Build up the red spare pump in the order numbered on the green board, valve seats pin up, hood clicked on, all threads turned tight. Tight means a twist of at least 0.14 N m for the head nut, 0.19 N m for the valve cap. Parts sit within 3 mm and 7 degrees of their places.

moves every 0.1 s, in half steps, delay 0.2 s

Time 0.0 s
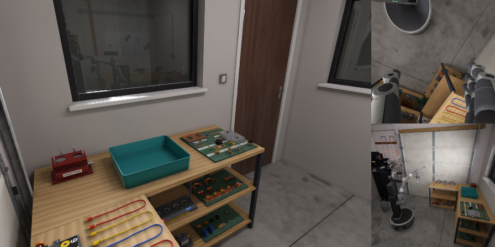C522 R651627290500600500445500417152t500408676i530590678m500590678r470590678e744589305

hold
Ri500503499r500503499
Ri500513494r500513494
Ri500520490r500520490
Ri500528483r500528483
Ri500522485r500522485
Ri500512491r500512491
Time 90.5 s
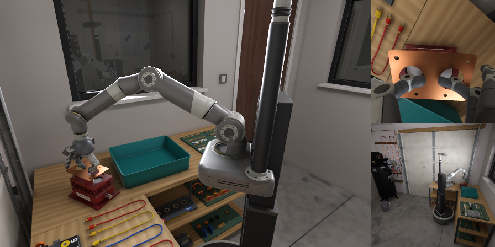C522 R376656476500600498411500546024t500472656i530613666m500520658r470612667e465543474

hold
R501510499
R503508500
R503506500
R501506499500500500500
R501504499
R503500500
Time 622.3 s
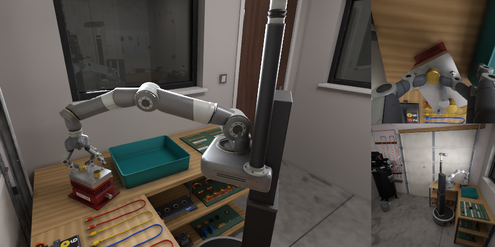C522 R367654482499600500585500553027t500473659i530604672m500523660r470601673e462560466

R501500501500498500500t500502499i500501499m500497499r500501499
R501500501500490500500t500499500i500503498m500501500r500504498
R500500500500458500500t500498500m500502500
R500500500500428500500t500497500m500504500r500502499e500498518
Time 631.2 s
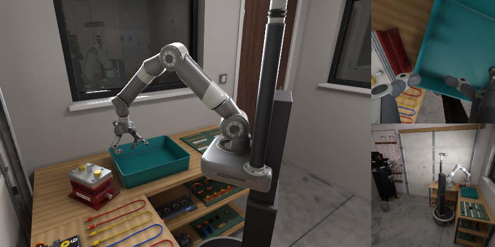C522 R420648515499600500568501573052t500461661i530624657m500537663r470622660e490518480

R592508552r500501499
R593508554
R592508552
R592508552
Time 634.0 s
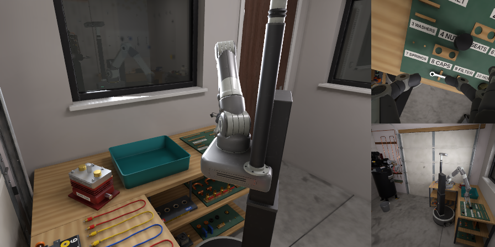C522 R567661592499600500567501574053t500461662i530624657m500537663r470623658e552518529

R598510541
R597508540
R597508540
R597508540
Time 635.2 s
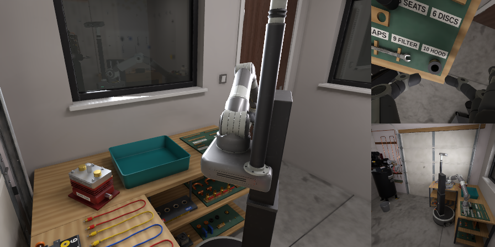C522 R626666617499600500567501574053t500461662i530624657m500537663r470623658e583545545

hold
R500526500
R500552500
R497562500
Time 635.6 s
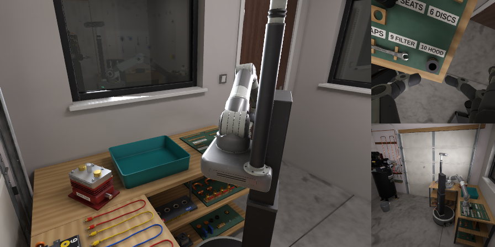C522 R627666617500600500567500574053t500461662i530624657m500537663r470623658e583545545

R497558500
R497550497
R500538497
R501526499
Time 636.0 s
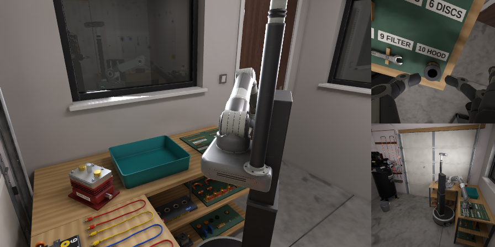C522 R626679617500600500567501574053t500461662i530624657m500537663r470623658e585553548

R500516500
R500508500
hold
hold
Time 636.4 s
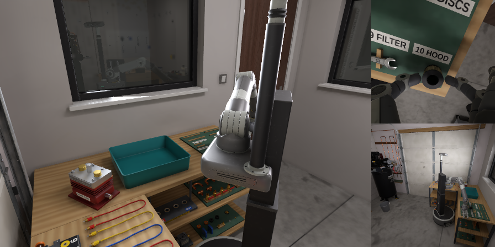C522 R626685617500600500567500574053t500461662i530624657m500537663r470623658e585557550

Rt500503497m500496497
Rt500505496m500495497
hold
Rt500503498m500497499
Rt500498502i500500501m500500499r500501499
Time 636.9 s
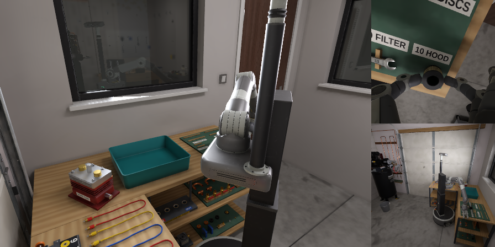C522 R626686617500600500567500574046t500464659i530624657m500533661r470623658e586557550

Rt500500503i500497503m500496499r500498501
Rt500501502i500493506m500495498r500493506
Rt500503500i500493506m500494498r500491507
Rt500505496i500492506r500492506
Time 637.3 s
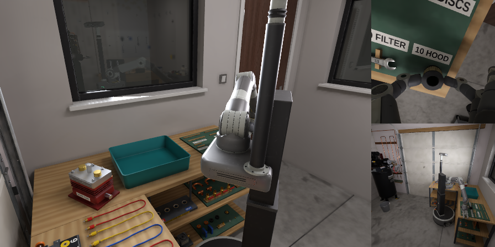C522 R626686617500600500567500574046t500463660i530623658m500532660r470620661e586557550

Ri500492506r500494504
Ri500492506r500493504
R500498500i500492505r500493504
R500492500i500492505r500493504
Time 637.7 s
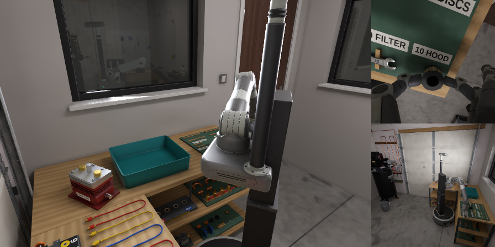C522 R626686617500600500567500574043t500465658i530614666m500532660r470611668e586557550

R500488500i500492505r500492504
R499482499i500492505r500493504
R495478497i500492504r500494503
R467478490i500495502r500495502
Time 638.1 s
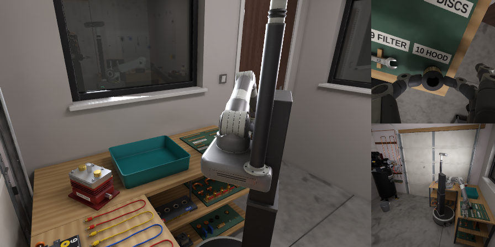C522 R626684617500600500567500574043t500465658i530604672m500532660r470601673e585556549

R435478478
R411474472t500503499i500496501r500497501
R404474467e449438481
R402476464e449442479
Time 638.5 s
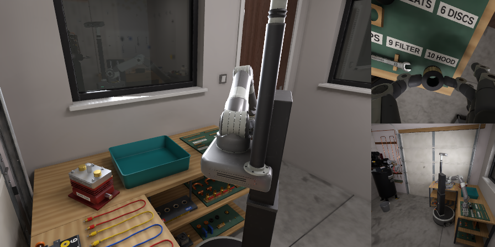C522 R617679614500600501567500574043t500465658i530598675m500532660r470595676e581548548

R400478463e446448478
R399478464e445452477
R400478463
R402478462
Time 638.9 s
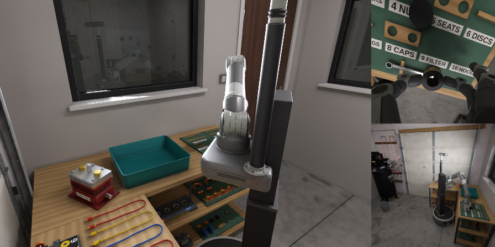C522 R594673606500600501567499574043t500465658i530594676m500532660r470595676e569535543

R402480462
R402480462
R403478460
R405478459
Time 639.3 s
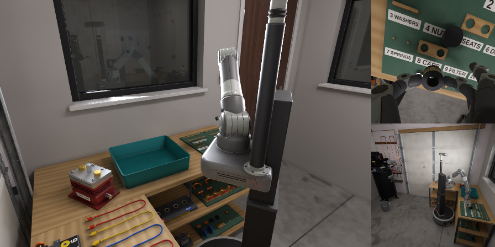C522 R569668596500600501567499574043t500465658i530594676m500532660r470594676e553523535

R403478457
R403480457
R403480457
R405478456
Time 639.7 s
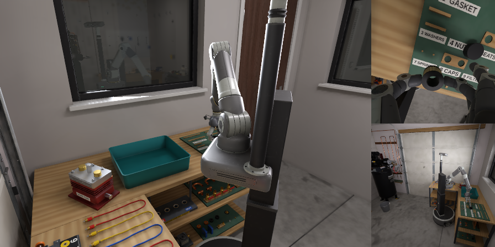C522 R550664588500600501567499574043t500465658i530594676m500532660r470594676e544517528

R406478455
R405480453
R405480453
R407480452
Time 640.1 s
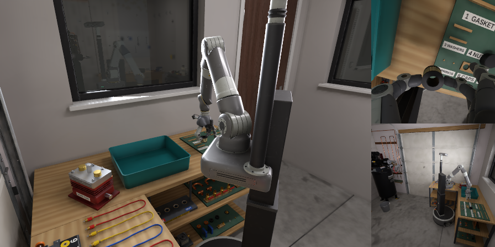C522 R529659577500600501567499574043t500465658i530594676m500532660r470594676e534512518

R407480452
R407480452
R407482449e474490462
R407484449e475494466
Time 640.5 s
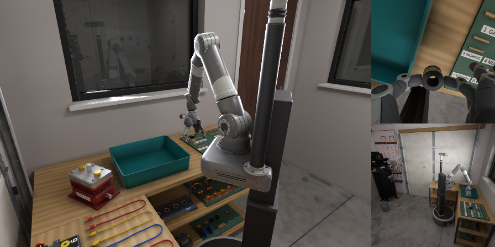C522 R508655566500600501567500574043t500465658i530594676m500532660r470594676e525508508

R408486448e472496469
R408488448e472498469
R407488446
R408488445
